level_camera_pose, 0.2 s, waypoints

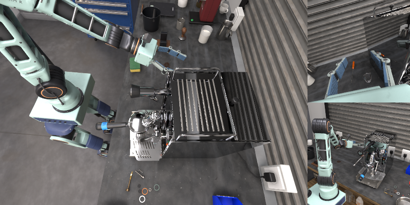R 123 483 413, 93 31 -19, -20 -1 -98, 88. Camera 779, 3 89 45, 100 -3 0
R531621353593531481480499402088

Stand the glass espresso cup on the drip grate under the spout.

R531621353593531480480499402088
